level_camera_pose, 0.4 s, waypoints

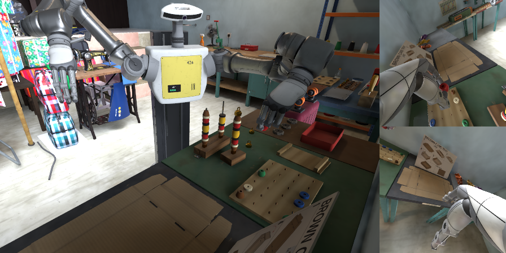R -375 227 695, 0 100 0, 34 0 -94, 104, tips 9 -10 133, 25 112 135, 7 113 135, -11 113 131. L 218 283 571, -16 98 14, 66 0 75, 10, tips 17 -33 122, 18 -69 124, 7 -48 68, -11 -46 61. Base. Camera 1305, 1 44 90, 100 -1 0
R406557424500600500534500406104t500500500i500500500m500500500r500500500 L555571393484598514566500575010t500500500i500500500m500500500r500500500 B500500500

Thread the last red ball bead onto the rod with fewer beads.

L548558414488597519584500554000t500494498i501506498m500500499
